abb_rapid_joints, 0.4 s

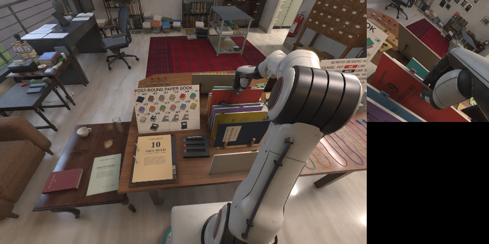R joints 27 21 91 31 41 -71, 723 -218 287, 14 2 -99, 99 9 14, 0, tips 22 55 176, 29 78 178, 6 75 177, -18 72 173, -39 74 155. Torso joints 504. Base. Camera 22 149 802, 68 -5 -73, -8 -100 0
MoveAbsJ [27.3,20.7,91.1,31.1,41.1,-70.6], vmax, fine, tool0;
g_MoveTo 0.0;
Set_thumb [21.7,55.2,175.7];
Set_index [29.1,77.6,178.3];
Set_middle [5.6,75.3,176.5];
Set_ring [-17.9,72.0,172.7];
Set_little [-39.1,74.5,155.2];
Set_torso [503.8];
Set_base [0.0,0.0,0.0];

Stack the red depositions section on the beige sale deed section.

MoveAbsJ [24.2,15.1,85.3,18.1,49.8,-58.5], vmax, fine, tool0;
Set_thumb [24.7,81.5,164.8];
Set_index [28.2,59.6,171.1];
Set_middle [6.1,70.2,173.8];
Set_ring [-17.5,68.5,171.0];
Set_little [-39.1,74.4,155.2];
